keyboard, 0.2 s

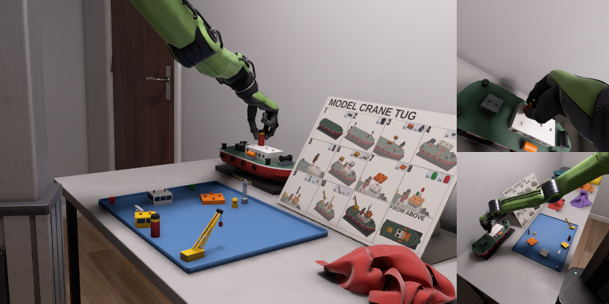R 101 267 1442, 0 100 1, 88 -1 48, 10, tips 16 34 124, 24 58 125, 6 60 125, -10 43 56. Base. Camera 397, 1 22 98, 100 -2 0

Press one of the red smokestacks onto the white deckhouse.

> f6 s2 x10 thumb 1 5 -3 index -1 -3 -2 middle 0 -2 -1
